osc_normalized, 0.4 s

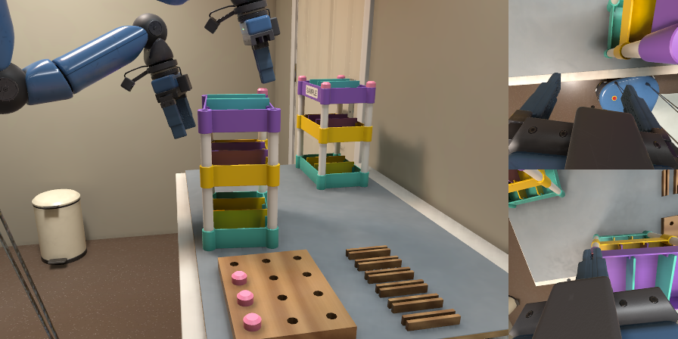R 616 201 316, 25 -4 -97, -15 -99 0, 3. L 447 297 197, 27 -11 -96, -39 -92 0, 94. Base. Camera 272 -682 394, 32 90 -29, 94 -33 0

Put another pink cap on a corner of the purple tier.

[0.088, -0.272, 0.137, -0.007, -0.019, 0.001, 0.15, 0.000, 0.000, 0.000, 0.000, 0.000, 0.000, -1.00, 0.000, 0.000, 0.000]
